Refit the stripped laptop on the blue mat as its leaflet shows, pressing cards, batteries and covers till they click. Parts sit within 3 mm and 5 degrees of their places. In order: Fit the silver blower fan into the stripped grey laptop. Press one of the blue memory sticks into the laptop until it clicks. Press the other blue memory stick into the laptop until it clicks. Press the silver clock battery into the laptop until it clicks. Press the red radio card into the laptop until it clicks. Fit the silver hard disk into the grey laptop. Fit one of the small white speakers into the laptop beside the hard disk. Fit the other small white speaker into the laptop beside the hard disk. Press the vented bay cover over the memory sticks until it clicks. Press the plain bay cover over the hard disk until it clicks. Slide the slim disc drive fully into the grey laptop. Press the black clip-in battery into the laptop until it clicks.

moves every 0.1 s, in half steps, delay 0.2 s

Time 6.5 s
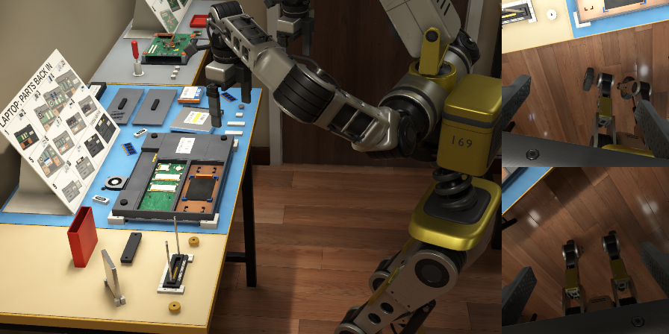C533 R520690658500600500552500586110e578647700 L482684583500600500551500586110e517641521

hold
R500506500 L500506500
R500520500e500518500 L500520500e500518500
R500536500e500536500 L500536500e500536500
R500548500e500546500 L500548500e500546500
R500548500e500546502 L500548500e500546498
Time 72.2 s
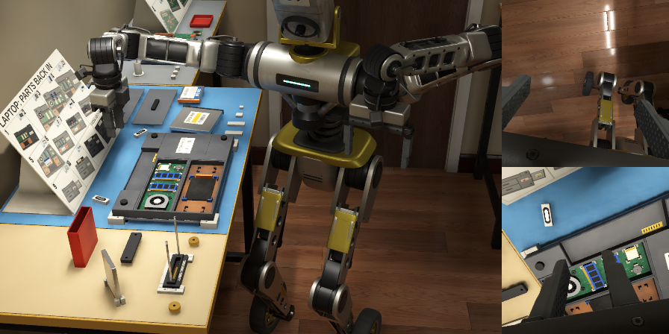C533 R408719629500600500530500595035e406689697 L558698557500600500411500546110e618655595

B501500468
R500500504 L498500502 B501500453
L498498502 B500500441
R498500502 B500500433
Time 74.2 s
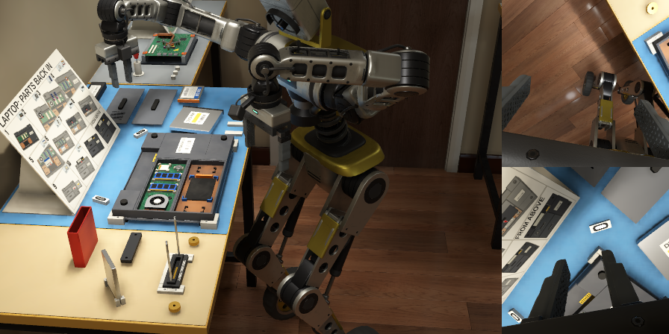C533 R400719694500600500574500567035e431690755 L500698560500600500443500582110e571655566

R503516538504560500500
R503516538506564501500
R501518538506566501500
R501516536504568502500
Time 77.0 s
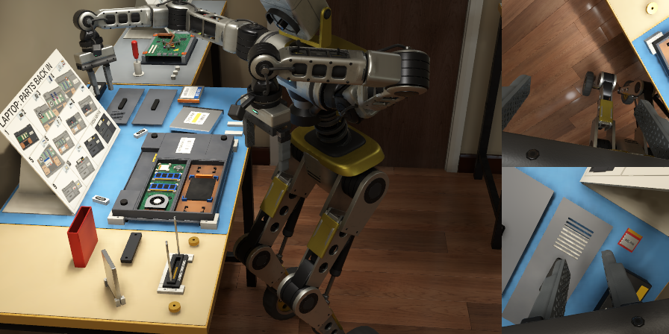C533 R377741724512597478413500451035e436697763 L500698560500600500443500582110e571655566

R463522487496562500500
R467522487496556500500
R475520490496544500500e500496500 Le500502500
R483516493498530502500
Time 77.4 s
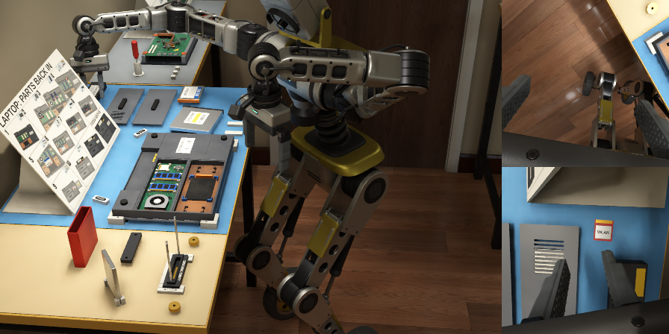C533 R369746722502596472400500496035e435698762 L500698560500600500443500582110e571655566

R490508497500514502500
R496504500500504500500
hold
hold
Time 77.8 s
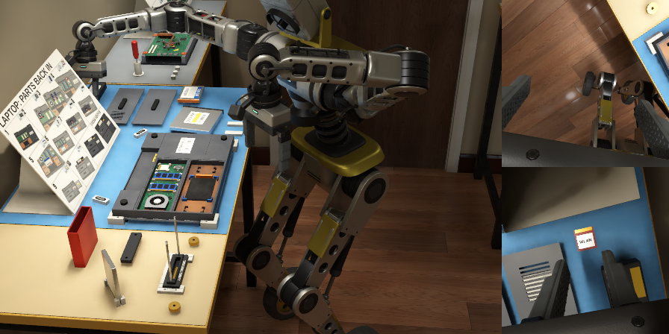C533 R366749720496596471401500514035e435698762 L500698560500600500443500582110e571655566

R499516488
R498532476
R497542470
R496542472
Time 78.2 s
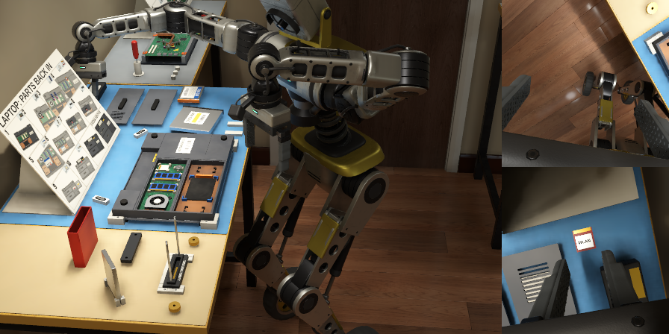C533 R366751719496596471401500514035e435698761 L500698560500600500443500582110e571655566

R495538484
R499534494
R500524498
R500514498
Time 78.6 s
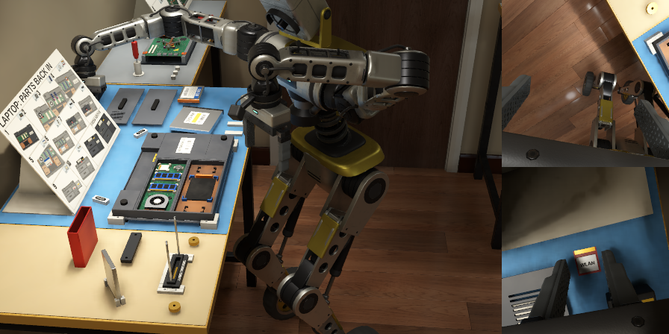C533 R365759714496596471401500514035e433700759 L500698560500600500443500582110e571655566

R500506500
hold
hold
R500502502500500500465
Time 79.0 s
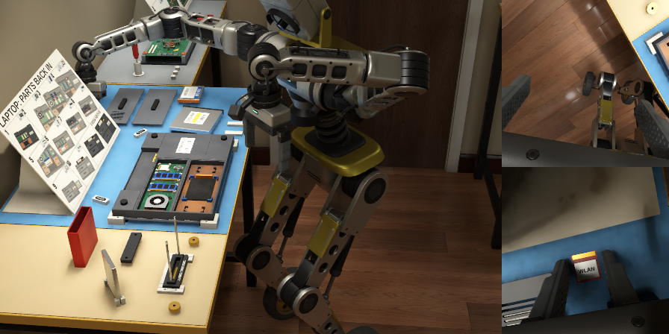C533 R365762714496596471401500514035e433700759 L500698560500600500443500582110e571655566

hold
hold
hold
hold
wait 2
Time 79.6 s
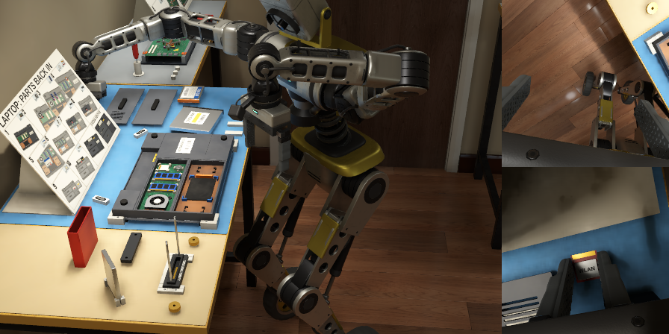C533 R365762714496596471401500514026e433700759 L500698560500600500443500582110e571655566

hold
R500484504
R503462508500496500500
R523438512500484500500
R545428514500470500500
R567440518500452500500
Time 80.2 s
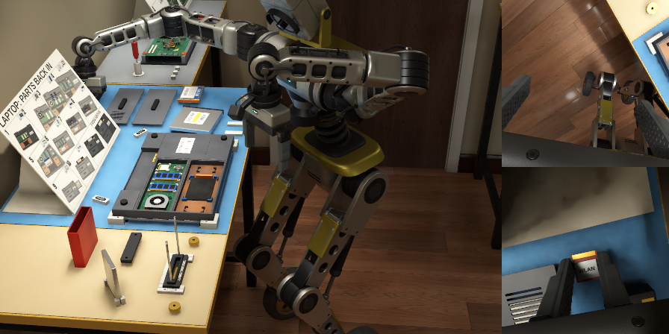C533 R367755716497596471400500509026e434699761 L500698560500600500443500582110e571655566

R583462519500438500500
R587482519500432498500
R585494515500430498500
R581500513500430498500
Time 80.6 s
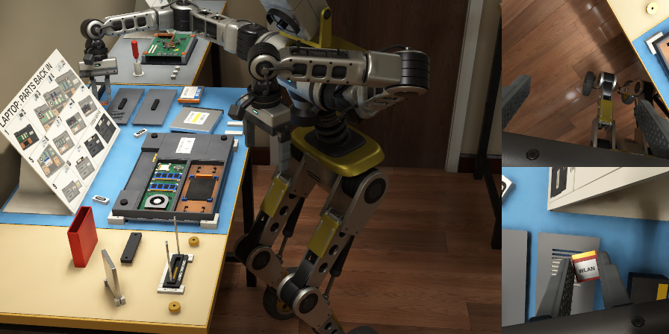C533 R383746720508596472405499469026e441699769 L500698560500600500443500582110e571655566

R579500511500430498500
R576500508500432498500
R574500506500432500500
R572500504500432500500
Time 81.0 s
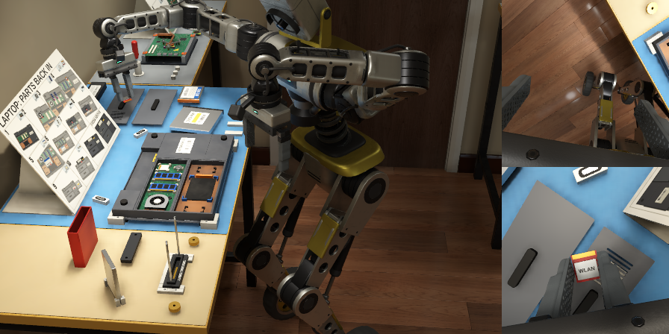C533 R399745722521596480432500427026e447700773 L500698560500600500443500582110e571655566

R572500500500432498500
R571500496500432498500
R567500492500432498500
R565500487500432500500
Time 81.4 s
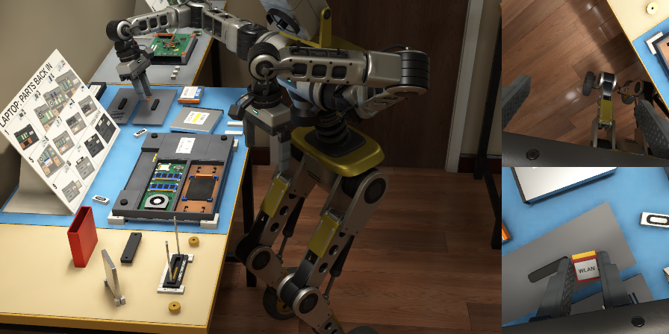C533 R415745722528596493476500403026e451700776 L500698560500600500443500582110e571655566

R566500483500432500500
R562500477500432498500
R559500471500432498500
R553500462500432500500
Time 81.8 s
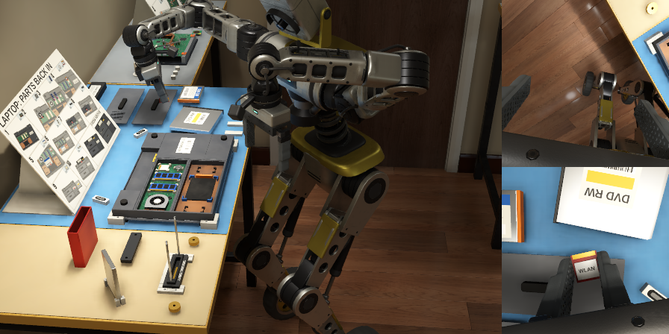C533 R429745718528596508527500404026e450700776 L500698560500600500443500582110e571655566

R548500458500434500500
R540500451500434498500e450486456 Le502500500
R535500445500432498500
R527500440500432500500
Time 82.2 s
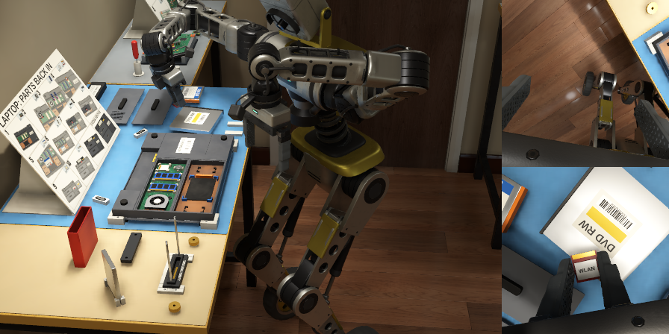C533 R439746710521596521570500428026e441698769 L500698560500600500443500582110e571655566

R521502438500434500500
R512500435498434500500
R508500432498432498500
R502500432500432498500
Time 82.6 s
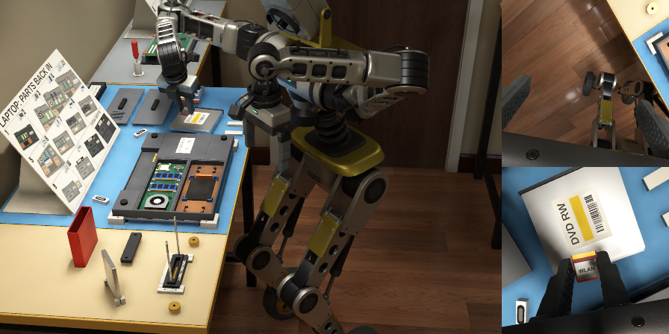C533 R443746696508596528596501471026e429695752 L500698560500600500443500582110e571655566

R498500432500434500500e467484413
R494500431498434500500e479472418
R490500429498432500500e484470426
R486500429498432500500e490480429
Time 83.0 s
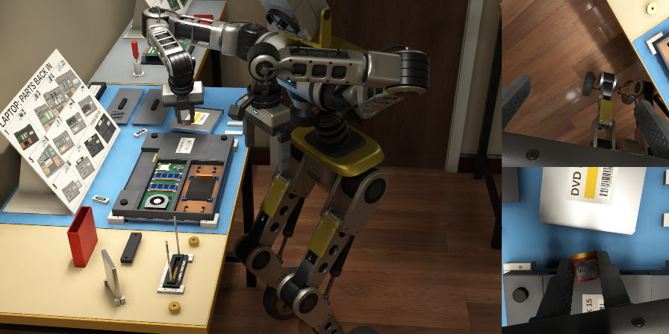C533 R443746682494596529598500521026e421691733 L500698560500600500443500582110e571655566

R484500428500432500500e491490435
R480500426500432500500e495496439
R478500424498432500500e499498446
R474500424498432500500
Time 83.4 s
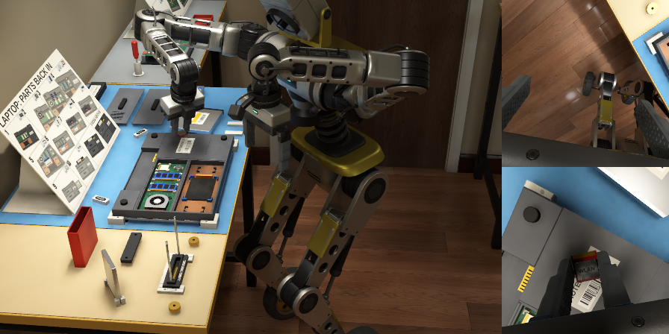C533 R440746666481596523576499565026e419688719 L500698560500600500443500582110e571655566

R473500421498432500500
R471502421500436502500
R472506427500442502500
R477508444500456500500
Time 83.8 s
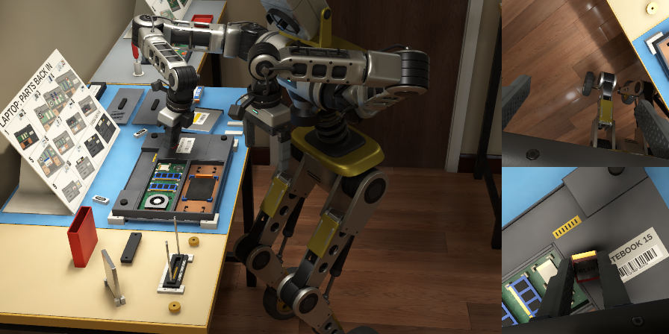C533 R434746650473596511536500593026e419688709 L500698560500600500443500582110e571655566

R483510460498470500500
R490506479498484500500
R497502494
hold
